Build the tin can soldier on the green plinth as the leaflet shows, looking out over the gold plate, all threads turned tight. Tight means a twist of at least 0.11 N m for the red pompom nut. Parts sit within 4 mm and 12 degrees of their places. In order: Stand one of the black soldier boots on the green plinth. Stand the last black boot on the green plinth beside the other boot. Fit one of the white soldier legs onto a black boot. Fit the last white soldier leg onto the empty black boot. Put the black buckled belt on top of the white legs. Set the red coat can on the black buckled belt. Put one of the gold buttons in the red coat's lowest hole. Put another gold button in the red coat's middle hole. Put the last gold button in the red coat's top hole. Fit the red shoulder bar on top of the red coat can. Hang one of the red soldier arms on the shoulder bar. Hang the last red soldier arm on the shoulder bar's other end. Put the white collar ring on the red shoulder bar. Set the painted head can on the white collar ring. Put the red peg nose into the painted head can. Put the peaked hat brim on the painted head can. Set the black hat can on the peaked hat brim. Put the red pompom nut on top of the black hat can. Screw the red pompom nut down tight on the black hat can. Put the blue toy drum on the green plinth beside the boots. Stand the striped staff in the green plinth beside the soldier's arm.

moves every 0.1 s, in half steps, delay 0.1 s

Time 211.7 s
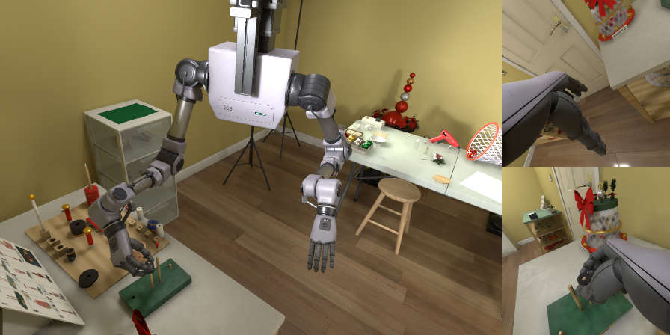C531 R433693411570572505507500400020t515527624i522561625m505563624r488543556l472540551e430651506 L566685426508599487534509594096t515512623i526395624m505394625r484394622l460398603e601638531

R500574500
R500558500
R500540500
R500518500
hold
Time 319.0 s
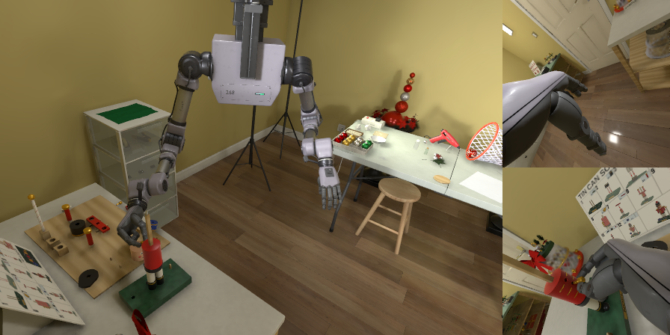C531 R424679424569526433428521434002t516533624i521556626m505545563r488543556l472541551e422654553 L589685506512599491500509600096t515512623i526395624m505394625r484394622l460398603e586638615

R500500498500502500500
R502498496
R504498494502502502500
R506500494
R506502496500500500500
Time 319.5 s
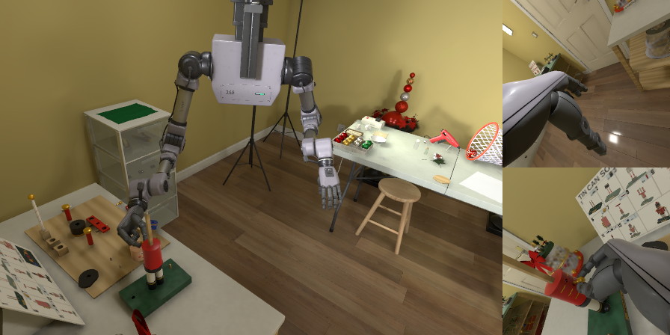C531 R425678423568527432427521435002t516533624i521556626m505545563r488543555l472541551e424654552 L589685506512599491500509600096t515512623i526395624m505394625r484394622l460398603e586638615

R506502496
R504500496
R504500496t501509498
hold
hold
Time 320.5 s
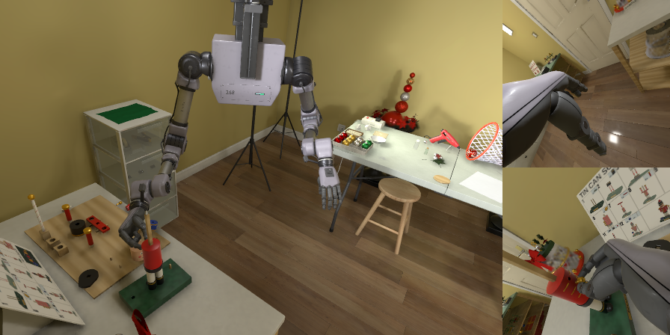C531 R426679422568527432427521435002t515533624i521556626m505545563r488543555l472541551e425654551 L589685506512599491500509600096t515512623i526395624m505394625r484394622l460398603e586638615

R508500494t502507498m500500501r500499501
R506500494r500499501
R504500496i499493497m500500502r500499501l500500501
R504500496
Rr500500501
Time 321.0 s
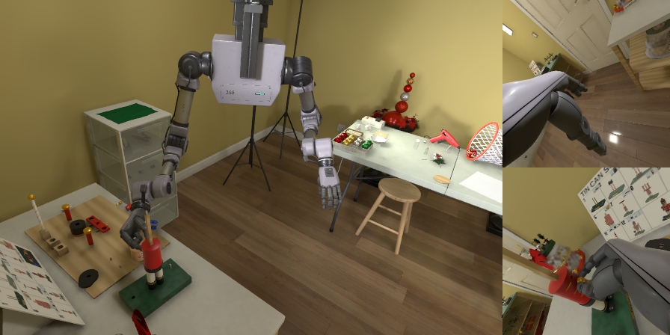C531 R428679421568527432427521435002t515533624i521556626m505545564r488542557l472540552e427654550 L589685506512599491500509600096t515512623i526395624m505394625r484394622l460398603e586638615

Rt502506498i499494498m500500501
Rr500500501l500499501
hold
hold
Rt501503499i500497499
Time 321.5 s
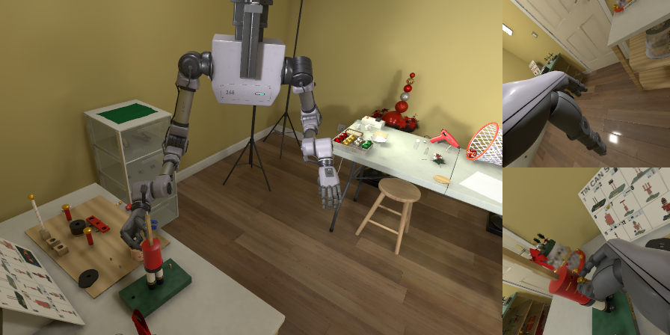C531 R428679420568527432427521435003t515533624i521556626m505545566r488542558l473539553e427654550 L589685506512599491500509600096t515512623i526395624m505394625r484394622l460398603e586638615

Rt500501500i500501500l500501499
Rt500499500
Ri500501500
Rt500499500i500501500
Rt500499500i500501500
Rt500495500i500505500l500499501
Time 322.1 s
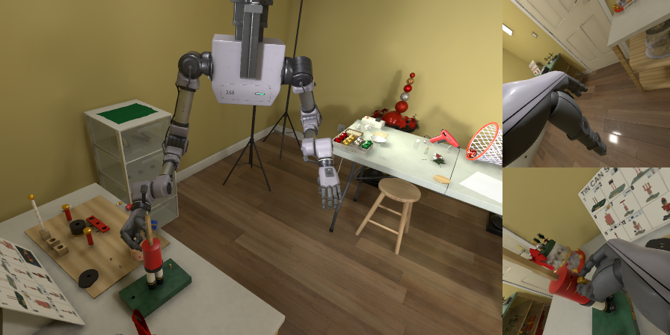C531 R428679420568527432427521435005t515531624i521558626m505545566r488542558l472540552e427654550 L589685506512599491500509600096t515512623i526395624m505394625r484394622l460398603e586638615

Rt501492500i501508500m500499504r500499503l500498504
Rt500494500m500500505r500499505l500498505
Rt500498500m500500506r500499505l500499504
Rt500502500m500500504r500499504l500500503
Rm500499503l500500502
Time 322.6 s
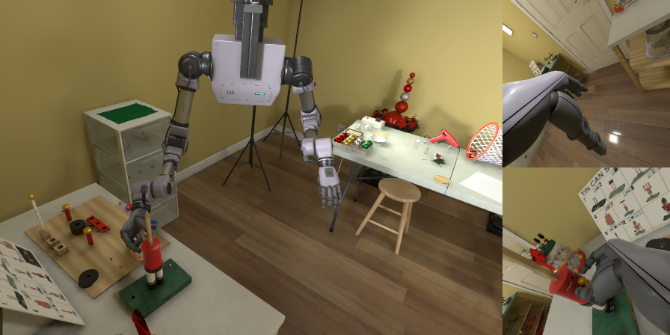C531 R428679420568527432427521435016t515524624i522566626m505544571r489541563l473538557e427654550 L589685506512599491500509600096t515512623i526395624m505394625r484394622l460398603e586638615

R494500506r500500502
R483500517m500500501r500500501
R475502529
R471502533
R475500527
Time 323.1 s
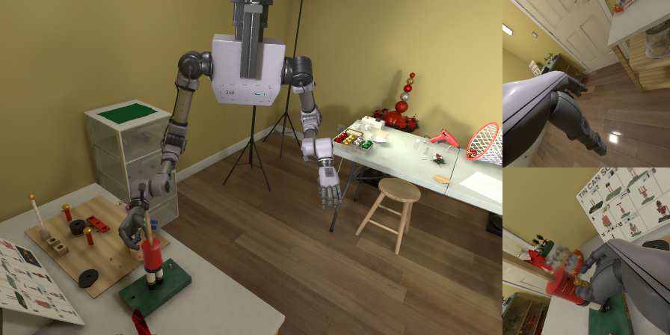C531 R424679425568527432427521435014t515526624i522566626m505543574r489540566l473538559e422654555 L589685506512599491500509600096t515512623i526395624m505394625r484394622l460398603e586638615

R488500512
R498500502
hold
hold
Ri500502500
Rt499492502i501511502
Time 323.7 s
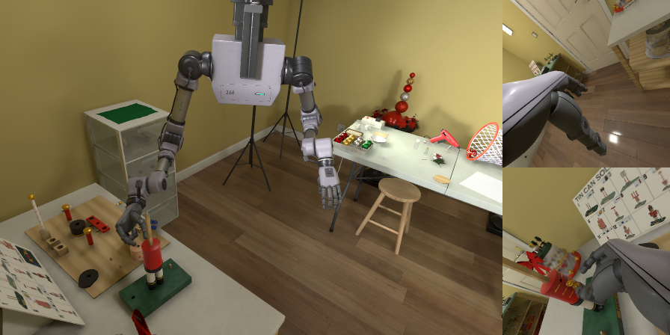C531 R422679427568527432427521435014t515526624i522566626m505544574r489540566l473538559e420654557 L589685506512599491500509600096t515512623i526395624m505394625r484394622l460398603e586638615

Rt499478502i502525502
Rt500469500i503532499
Rt501471497i503525496
hold
Rt500492498
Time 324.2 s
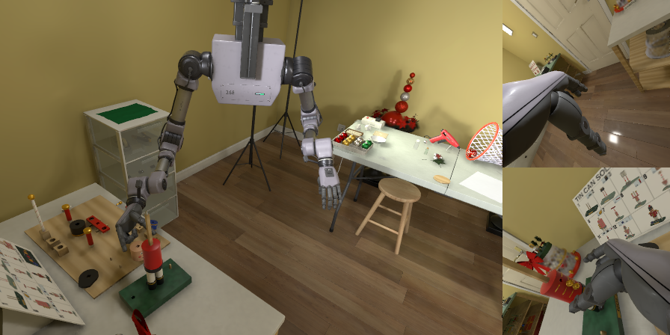C531 R422679427568527432427521435061t515495625i525600626m505544574r489540566l473538559e420654557 L589685506512599491500509600096t515512623i526395624m505394625r484394622l460398603e586638615

hold
hold
R496500508504504500500t500504501i500499500
R489502522508508500500t500507502i500496500
R483504541512516500500t500510501i500494499
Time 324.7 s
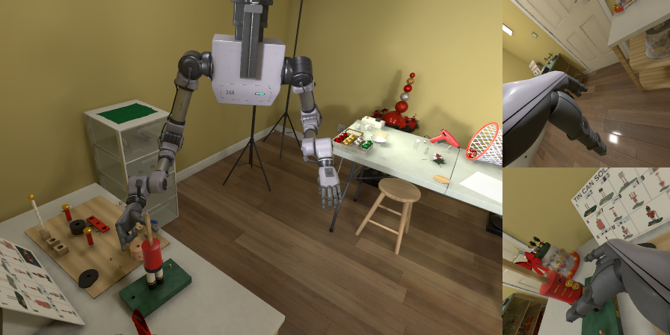C531 R421679428567528431426522437065t515490624i525597627m505544574r489540566l473538559e421654557 L589685505512599491500509600096t515512623i526395624m505394625r484394622l460398603e586638615

R474508561518522503500t500510500i500496498
R465514585526530503500t500510497i500497498
R457520599530536503500t500510493i500496497
R452524608532540503500t500510489i500493493
R450526608534540503500t500510487i499491489
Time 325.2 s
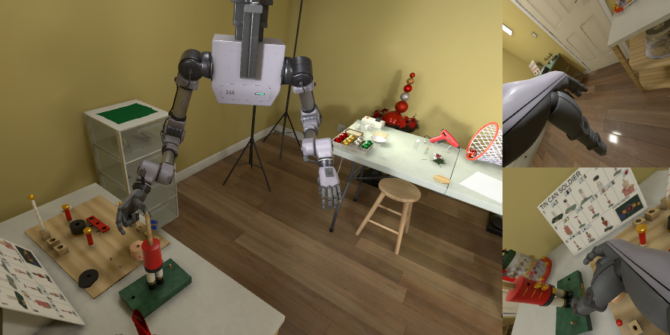C531 R410684452544548424411532468040t516509618i524586623m505544574r489540566l473538559e418652578 L589685506512599491500509600096t515512623i526395624m505394625r484394622l460398603e586638615

R450528608534540503500t500510491i500491487
R452528604532538503500t500510495i499491491
R454530605532538501500t500510499i499491496
R452532604534540501500t500506499i499490499
R450534604536538503500i500495500
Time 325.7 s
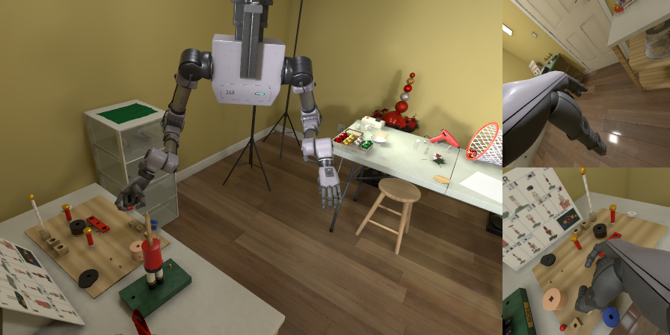C531 R397692479518569430406534509019t516523609i523572610m505544574r489540566l473538559e415648591 L589685506512599491500509600096t515512623i526395624m505394625r484394622l460398603e586638615

R450536602536538503500i500496500
R450536604536540503500
R450538604536540503500t500501500
R451540598534538501500t500499500i500498499
R449540596534538501500t500501500i500497499m500500497r500500497l500500498
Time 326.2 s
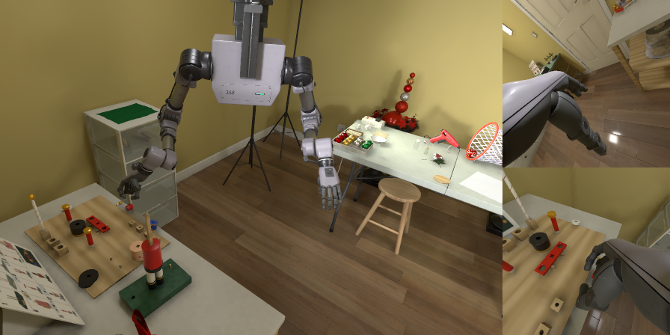C531 R383701508494588453416522550014t516526608i523567610m505544574r489540566l473538559e409643598 L589685506512599491500509600096t515512623i526395624m505394625r484394622l460398603e586638615

R451538586532534501500i500501500m500500501r500500501l500500501
R462532569528528501500m500500501r500500501l500500501
R472526551520522501500
R479520535514516500500
R487516520510510500500
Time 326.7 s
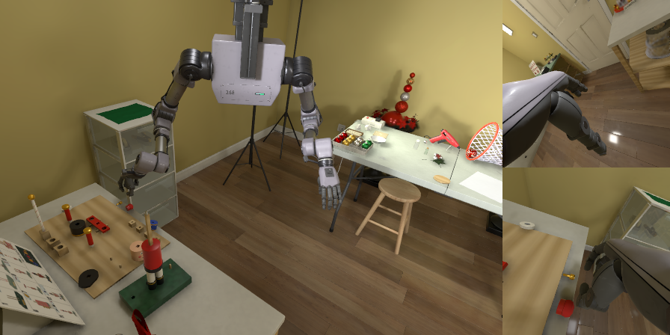C531 R371711529483596478434505575014t516526608i523567609m505544574r489540566l473538560e402639597 L589685506512599491500509600096t515512623i526395624m505394625r484394622l460398603e586638615

R492514508
R496516502502502500500
R496516500
hold
R500502498
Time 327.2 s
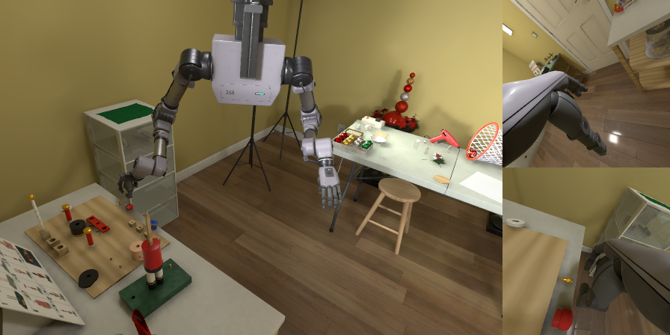C531 R370714529482597481436503577014t516526608i523567609m505544574r489540566l473538560e404641595 L589685506512599491500509600096t515512623i526395624m505394625r484394622l460398603e586638615

hold
hold
R494512494502502498500
R488524488504504498500
R486532486
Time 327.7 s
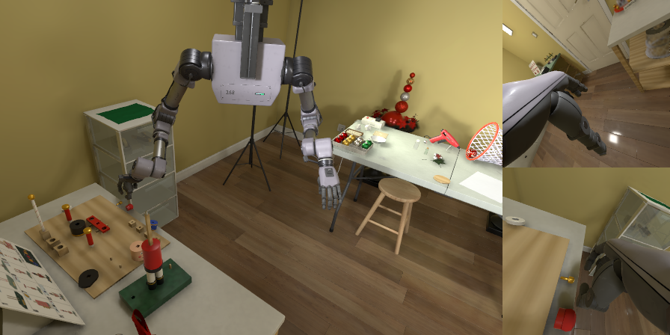C531 R368717528483597483437503578014t516526608i523567609m505544574r489540566l473538560e404642592 L589685506512599491500509600096t515512623i526395624m505394625r484394622l460398603e586638615

R484536485
R486532488
R490522490
R494512496
hold
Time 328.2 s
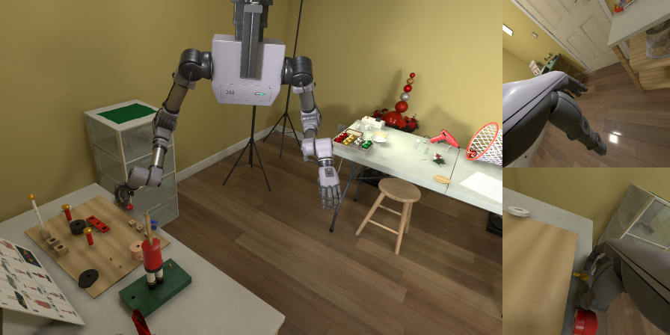C531 R365724525483597483437502578013t516527608i523567609m505544574r489540566l473538560e406645587 L589685506512599491500509600096t515512623i526395624m505394625r484394622l460398603e586638615

Ri500500501
Rt500501501i500499501
Rt500504501i500496501
Ri500495500
Ri500495500
Rt500502500i500495500
Ri500495500
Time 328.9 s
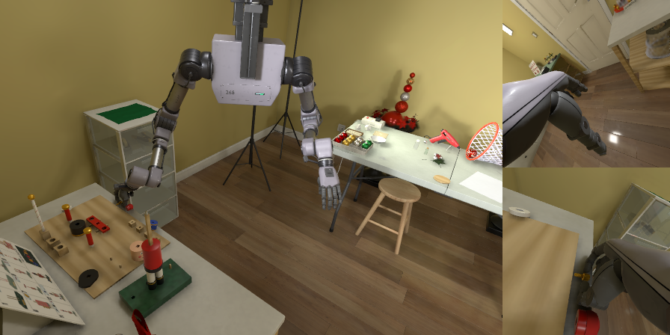C531 R365724525483597483437503578007t516530608i522561609m505544574r489540566l473538560e406645587 L589685505512599491500509600096t515512623i526395624m505394625r484394622l460398603e586638615

Rt500502500i500495500
Rt499503500i499495500
Rt499500500i500499500
Rt500502499i500498498m500500498r500500498l500500499
Rt501504498i500497497m500500497r500500497l500500497
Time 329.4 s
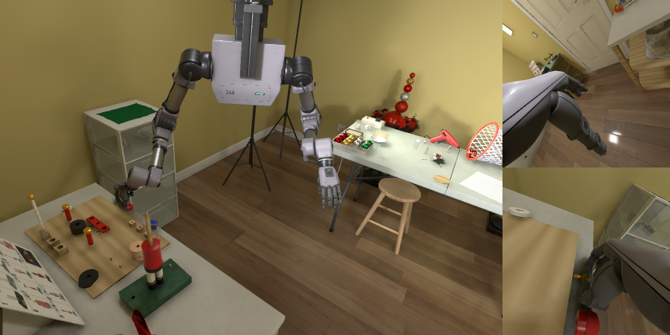C531 R365724525483597483437503578003t516532608i522556610m505544574r489540566l473538560e406645587 L589685506512599491500509600096t515512623i526395624m505394625r484394622l460398603e586638615

Rm500500497r500500497
Rt501505499i500495498m500500497r500500497l500500498
Rt500503500i500497499m500500497r500500497l500500498
Rt500502500i500498500m500500497r500500497l500500498
R500498500m500500497r500501498l500501498
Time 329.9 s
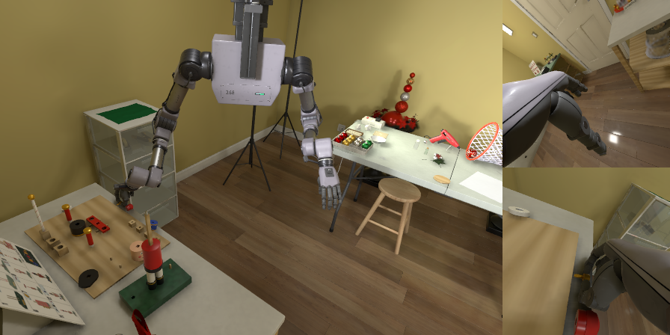C531 R365724525483597483437503578002t516532607i522556609m505544570r489540561l473538556e406645587 L589685506512599491500509600096t515512623i526395624m505394625r484394622l460398603e586638615

R500480500t500503500i500497499
R502462498500498500500r500501499l500501499
R507450484500494500500t501502500
R513446468500488498500t501502499i500498499m500500501r500500501
R524456447500478498500l500500501
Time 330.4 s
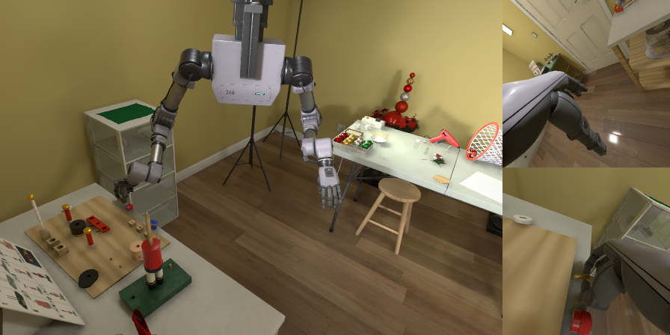C531 R366715523484597483435503576003t515532608i522556610m505544567r488542559l473539554e403643588 L589685506512599491500509600096t515512623i526395624m505394625r484394622l460398603e586638615

R532466429500470500500t501503499i500497499
R543468415500462500500i500497498l500500499
R549462402498456500500i500498499l500500499
R552460398498454500500
R554460398498456502500l500500501
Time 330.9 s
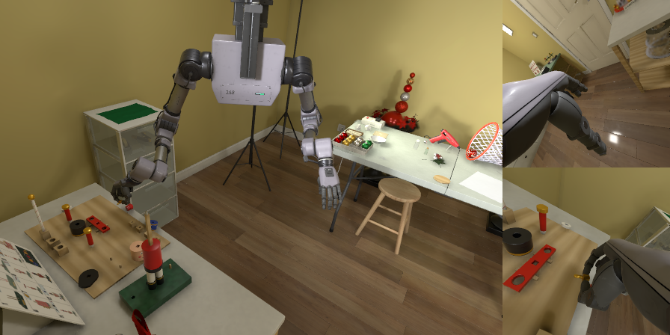C531 R376706504490597479416503554003t516532608i522556609m505544568r488541560l473539554e410649581 L589685506512599491500509600096t515512623i526395624m505394625r484394622l460398603e586638615

R554460396498454502500i500497499
R556460394498452500500i500497498m500500499r500500499
R556460398500454500500
R556460398500454500500t501503498l500500499
R558460398498454500500t501502499i500498499
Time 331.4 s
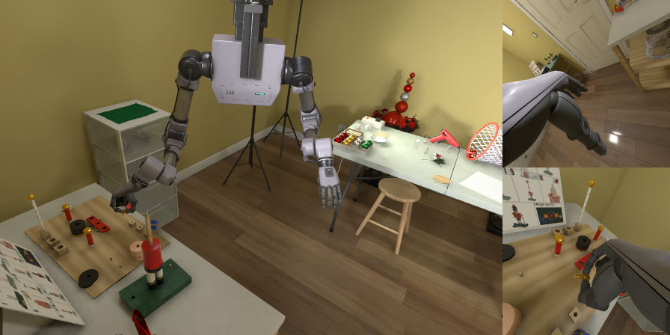C531 R393693472501597476400503509003t516532608i522556609m505544567r488541559l473539555e427655561 L589685506512599491500509600096t515512623i526395624m505394625r484394622l460398603e585638615

R558460398498454500500
R560462398498454500500m500500501r500500501l500500501
R562462396498454498500t500503499
R564462398498454498500t500504499i500497499
R563464404498456500500m500500499r500500499l500500499
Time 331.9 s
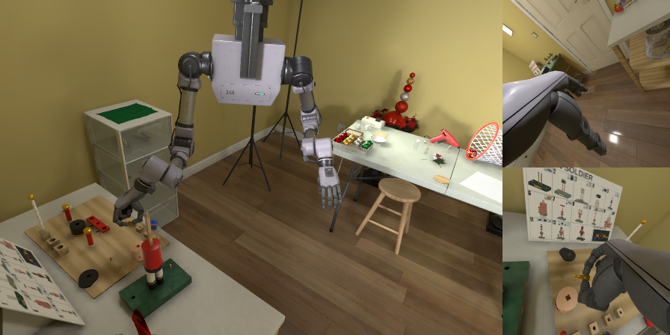C531 R409683444512597478406503466003t516532608i522556609m505544568r488541560l473539555e438654541 L589685506512599491500509600096t515512623i526395624m505394625r484394622l460398603e585638615

R559470414498462500500t501505498i500496498m500501498r500501498l500500498
R555476426498470500500m500500497r500501497
R542486449498480500500m500500497l500501498
R529494469i500495498m500501498
R514498486500498498500m500501499
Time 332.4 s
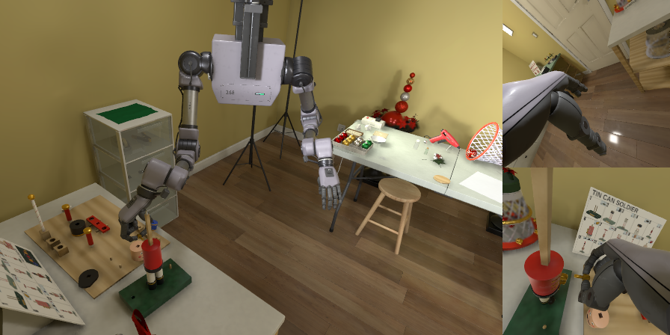C531 R423676425517597481419502441002t515533608i522556609m505544565r488542557l472539552e444649528 L589685505512599491500509600096t515512623i526395624m505394625r484394622l460398603e586638615

R504500496t501503499i500497499m500500501r500500501l500500501
R500500500500500500500m500499503r500499502l500499502
Rm500499503
Rr500499502
hold
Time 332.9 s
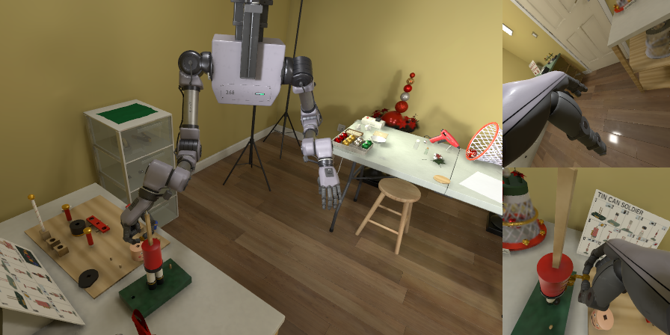C531 R425676423517597481420503440002t516532608i522556610m505544567r488541560l473539554e446648526 L589685506512599491500509600096t515512623i526395624m505394625r484394622l460398603e586638615

hold
R502498498500502500500
R504496494498504498500
R504496494
R504498494500502500500
R506500496
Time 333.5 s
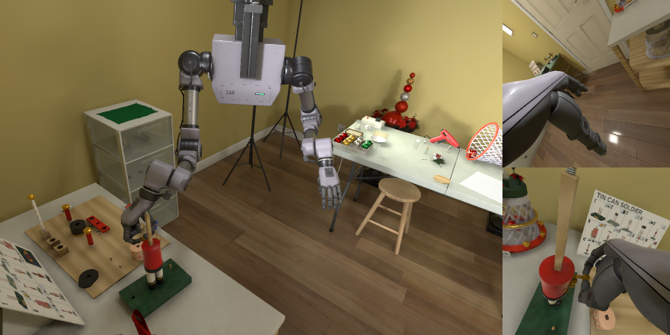C531 R425676422518596480419503442002t516532608i522556610m505544567r488541560l473539554e446648526 L589685506512599491500509600096t515512623i526395624m505394625r484394622l460398603e586638615

R508500496
R506502496
R504502496
hold
R500500498
